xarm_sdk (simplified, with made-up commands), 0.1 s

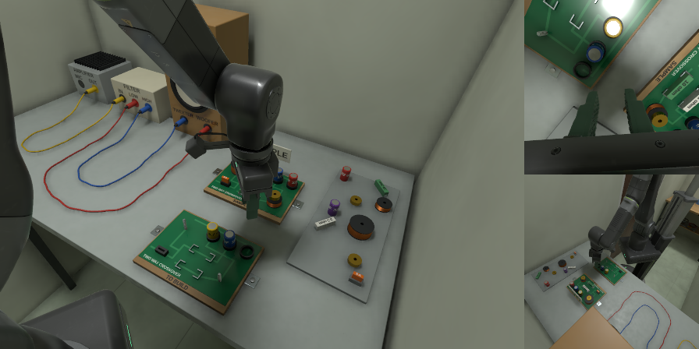R 426 153 901, 0 0 -100, 26 97 0, 29. Base. Camera 243 -175 1310, 40 64 -66, 87 -50 5
arm.set_servo_cartesian([425.7, 152.8, 901.1, -179.9, 0.1, 164.9])
arm.set_gripper_position(228)
base.move(0.0, 0.0, 0.0)

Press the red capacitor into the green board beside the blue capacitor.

arm.set_servo_cartesian([488.0, 162.3, 904.5, -179.8, 0.1, 163.9])
arm.set_gripper_position(282)
base.move(0.1, 0.0, 0.0)
